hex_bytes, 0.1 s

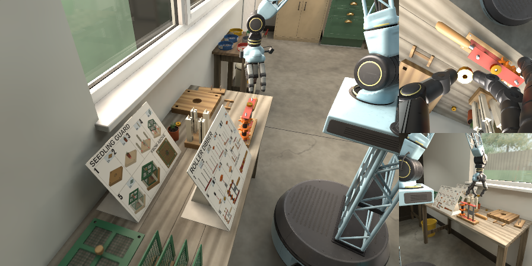R 239 611 1212, 0 100 1, 18 1 -98, 24, tips 0 -26 176, 30 95 176, 0 22 178, -30 95 176. Camera 877, -2 61 79, 100 3 0

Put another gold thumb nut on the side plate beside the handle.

7E885D84A8018076FFF1180080080080080080080080F802800800800
